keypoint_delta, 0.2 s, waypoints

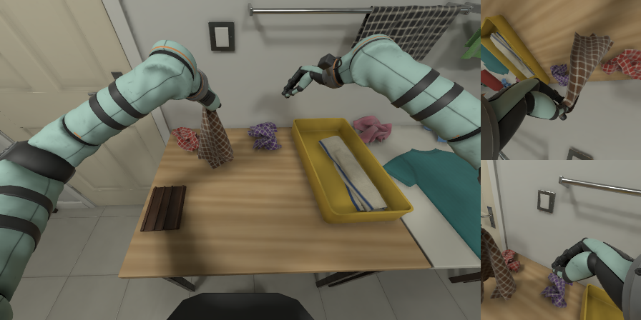R 134 245 473, -59 81 7, -8 -14 99, 0, tips 13 38 102, 19 45 106, 4 42 105. L -94 246 469, -20 26 94, -70 -71 5, 0, tips 13 -42 102, 19 -45 106, 4 -30 100. Base. Head 0 40. Camera 557, 0 74 67, 100 0 0

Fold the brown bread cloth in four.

R500500500t500501500i500498499m500500500 L500500500497497501503504500t504474483i496527485m500503498 B500500500
